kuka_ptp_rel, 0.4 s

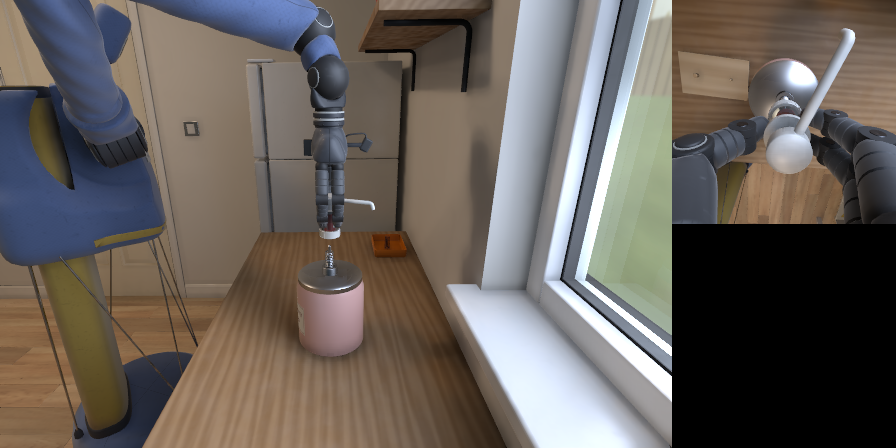R joints 16 129 -30 107 -69 32 -143, 421 -799 305, -1 0 -100, -49 -87 1, 31, tips 0 -27 176, 15 26 178, -15 27 178. Torso joints 627. Base. Camera 56 -1435 548, 48 81 -34, 86 -52 -1

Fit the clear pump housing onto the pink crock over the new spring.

PTP_REL {A1 -0.10, A2 -0.25, A3 0.04, A4 0.22, A5 0.17, A6 -0.35, A7 0.36}
GRIP(15.6)
